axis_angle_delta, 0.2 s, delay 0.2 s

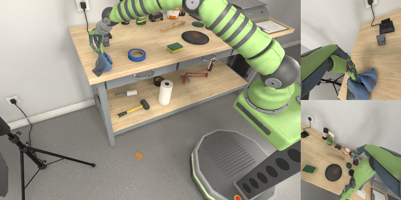R 628 20 1424, 0 0 -100, 100 0 0, 118, tips 15 -28 141, 23 110 144, 6 110 144. L 704 746 993, 3 3 -100, -82 -57 -4, 0, tips 14 -22 147, 22 -37 142, 4 -37 142. Camera -178 903 1545, 59 -34 -74, -44 -90 6

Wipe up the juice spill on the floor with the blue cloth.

right position: 0.0 0.0 0.0; rotation: 0.73 -0.67 0.14 0.1
left position: 1.8 -5.0 -6.3; rotation: 0.47 -0.88 0.01 2.6; thumb: 0.3 -3.7 -0.4; index: -0.7 1.8 -1.1; middle: 0.1 0.8 -0.5
